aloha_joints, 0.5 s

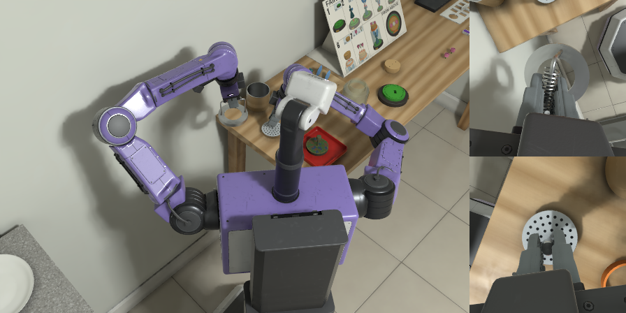R joints 74 32 118 100 -60 -113 26, 512 -46 57, 9 31 -95, 96 -27 0, 15. L joints 155 38 60 110 -20 -91 -1, 424 97 242, 24 -15 -96, -97 -7 -23, 14. Torso joints 583. Base. Camera -689 190 1302, 64 -6 -76, -9 -100 0
[2.714, 0.664, 1.049, 1.924, -0.351, -1.585, -0.014, 0.15, 1.285, 0.554, 2.065, 1.745, -1.053, -1.977, 0.455, 0.16, 0.583, 0.000, 0.000, 0.000]

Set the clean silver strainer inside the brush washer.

[2.715, 0.665, 1.050, 1.925, -0.351, -1.586, -0.014, 0.00, 1.331, 0.554, 2.059, 1.737, -1.011, -1.991, 0.490, 0.00, 0.583, 0.000, 0.000, 0.000]
